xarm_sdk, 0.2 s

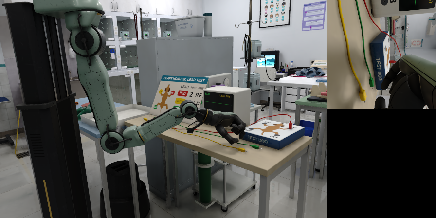R 671 52 51, 63 -44 -64, 66 73 14, 9, tips 22 36 129, 24 77 131, 8 53 89, -13 48 80. Base. Camera 447 -919 436, -10 97 -24, 99 9 -6
arm.set_servo_cartesian([670.7, 52.1, 51.0, 167.3, 49.2, 128.3])
arm.set_gripper_position(68)
arm.move_thumb(22.4, 36.4, 128.7)
arm.move_index(23.7, 76.6, 130.5)
arm.move_middle(8.3, 52.7, 89.4)
arm.move_ring(-13.5, 48.4, 79.7)
base.move(0.0, 0.0, 0.0)

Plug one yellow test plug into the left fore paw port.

arm.set_servo_cartesian([670.8, 52.0, 50.7, 167.3, 49.2, 128.3])
arm.set_gripper_position(65)
arm.move_thumb(22.4, 36.8, 128.7)
arm.move_index(23.7, 76.4, 130.5)
arm.move_middle(8.3, 52.1, 88.7)
arm.move_ring(-13.4, 48.4, 79.3)
base.move(-0.1, 0.0, 0.0)
